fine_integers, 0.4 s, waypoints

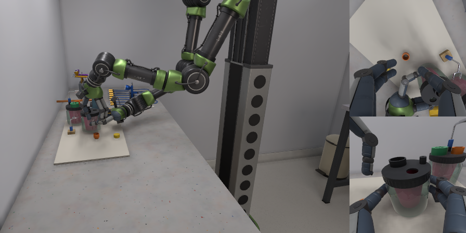R 625 -20 905, 98 5 -18, 5 -100 0, 77, tips 0 -46 145, 12 48 146, -12 48 146. L 613 75 948, 0 -1 -100, 74 -67 0, 44, tips 0 30 145, 12 -31 147, -12 -31 147. Base. Camera 583 1108 1312, -28 -90 -33, -96 28 3
62460,-2005,90505,-23841,-568,-19967,7712,0,-4642,14526,1151,4780,14618,-1152,4780,14598,61308,7524,94784,28698,12665,-104,4411,0,3016,14505,1152,-3127,14653,-1151,-3084,14654,0,0,0

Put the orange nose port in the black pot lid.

62422,-2054,90357,-23863,-562,-19949,6249,0,-2251,14234,1152,2833,14469,-1151,2824,14461,61153,8188,90284,28572,13186,-43,3145,0,2127,14334,1151,-2360,14527,-1152,-2316,14528,7,-3,0
